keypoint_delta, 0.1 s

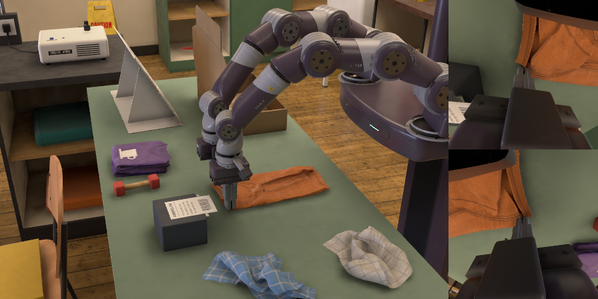R -32 790 1334, 0 100 0, -97 0 -26, 2. L 7 791 1204, 1 100 -1, 96 -1 28, 3. Base. Camera 815, 0 47 89, 100 1 0

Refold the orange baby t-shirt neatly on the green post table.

R503482501496501499504501501 L503483501496501499504501501 B500500500
